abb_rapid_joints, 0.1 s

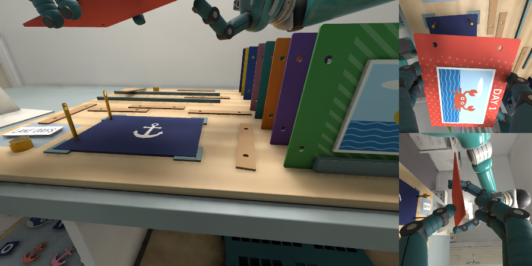R joints 114 39 -84 65 4 88 80, 448 79 980, -75 66 0, 0 1 100, 27, tips 0 -23 145, 12 22 147, -12 22 146. L joints 141 97 -88 136 -66 73 69, 392 186 948, 14 -25 -96, 99 4 14, 122, tips 0 70 146, 12 -69 146, -12 -69 146. Torso joints 343. Base. Head 13 25. Camera 180 21 897, 88 21 -42, 23 -97 0
T_ROB_R: MoveAbsJ [114.0,39.1,-84.2,65.5,3.7,87.5,80.3], vmax, fine, tool0;
T_ROB_R: g_MoveTo 27.5;
T_ROB_R: Set_thumb [0.0,-22.8,145.2];
T_ROB_R: Set_index [11.5,21.8,146.7];
T_ROB_R: Set_middle [-11.5,21.7,146.5];
T_ROB_L: MoveAbsJ [140.8,96.8,-87.8,135.5,-66.2,73.0,69.0], vmax, fine, tool0;
T_ROB_L: g_MoveTo 122.1;
T_ROB_L: Set_thumb [0.0,70.5,145.7];
T_ROB_L: Set_index [11.5,-68.7,146.3];
T_ROB_L: Set_middle [-11.5,-68.8,146.4];
Set_torso [343.3];
Set_base [0.0,0.0,0.0];
Set_head [13.3,24.9];

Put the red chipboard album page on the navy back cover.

T_ROB_R: MoveAbsJ [114.9,39.8,-83.8,60.1,2.7,93.0,80.4], vmax, fine, tool0;
T_ROB_R: g_MoveTo 27.8;
T_ROB_R: Set_index [11.5,22.0,146.7];
T_ROB_R: Set_middle [-11.5,21.6,146.4];
T_ROB_L: MoveAbsJ [140.3,95.8,-88.1,135.8,-67.2,73.1,70.4], vmax, fine, tool0;
T_ROB_L: g_MoveTo 107.2;
T_ROB_L: Set_thumb [0.0,58.4,148.7];
T_ROB_L: Set_index [11.5,-58.7,148.7];
T_ROB_L: Set_middle [-11.5,-59.2,148.7];
